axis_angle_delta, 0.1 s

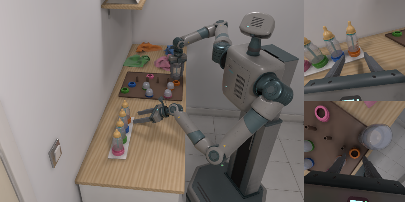R 180 -607 82, 0 0 -100, -100 6 0, 68. L 609 -244 58, 72 -55 -43, -61 -79 0, 76. Base. Camera 1010 1047 1111, -29 -77 -57, -94 35 1

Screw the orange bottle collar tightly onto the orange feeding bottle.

right position: -0.1 -0.1 -0.2; rotation: -0.78 0.53 -0.33 0.4
left position: 0.1 0.0 0.0; rotation: -0.96 0.26 -0.10 0.1
base: 0.0 0.0 0.0
